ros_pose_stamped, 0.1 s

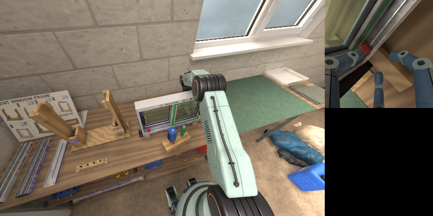R 504 -182 850, -39 -7 -92, 91 12 -39, 51, tips 0 -40 147, 26 15 147, -26 15 147. Base. Camera 45 188 1509, 63 -21 -75, -31 -95 0
pose: {position: {x: 0.5039, y: -0.1825, z: 0.8498}, orientation: {x: -0.643, y: -0.739, z: 0.158, w: 0.125}}
gripper: {position: 0.0506}
thumb: {thumb_x: 0.0000, thumb_y: -0.0399, thumb_z: 0.1474}
index: {index_x: 0.0262, index_y: 0.0154, index_z: 0.1469}
middle: {middle_x: -0.0257, middle_y: 0.0147, middle_z: 0.1467}
base: {forward: 0.0000, left: 0.0000, turn_left: 0.000}

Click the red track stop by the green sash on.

pose: {position: {x: 0.5007, y: -0.1839, z: 0.8446}, orientation: {x: -0.642, y: -0.746, z: 0.142, w: 0.110}}
gripper: {position: 0.0376}
thumb: {thumb_x: 0.0000, thumb_y: -0.0198, thumb_z: 0.1450}
index: {index_x: 0.0262, index_y: 0.0159, index_z: 0.1468}
middle: {middle_x: -0.0259, middle_y: 0.0149, middle_z: 0.1468}
base: {forward: -0.0002, left: 0.0001, turn_left: 0.000}
